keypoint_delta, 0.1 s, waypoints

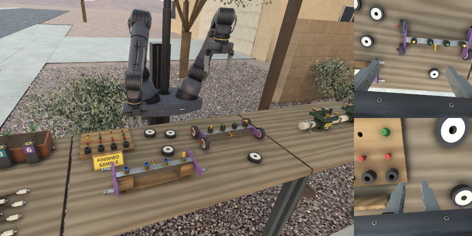R -174 520 863, 0 100 0, 93 0 37, 26. L 208 233 964, 0 100 0, 94 0 35, 110. Base. Camera 641, 3 47 88, 100 -6 0

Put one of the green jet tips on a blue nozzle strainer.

R461513530501501502501501502 L500500500500500500500500500 B501500500
